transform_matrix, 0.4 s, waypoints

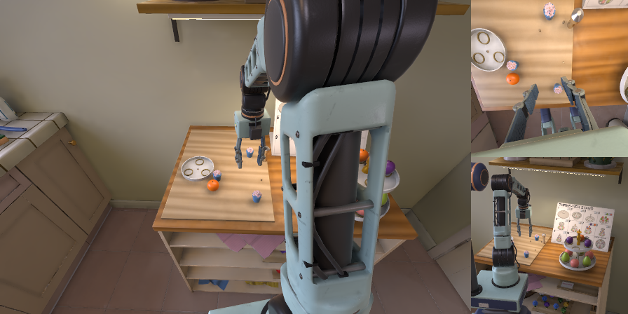R 483 -3 155, 1 -1 -100, 3 -100 1, 59. Base. Camera 3 122 620, 73 -11 -67, -15 -99 0
matrix: 1.000 0.027 0.005 0.483 0.027 -1.000 -0.009 -0.003 0.005 0.009 -1.000 0.155; gripper: 0.059
base: 0.000 0.000 0.000

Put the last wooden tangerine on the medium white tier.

matrix: 0.996 0.090 0.002 0.501 0.090 -0.996 -0.001 0.129 0.002 0.001 -1.000 0.087
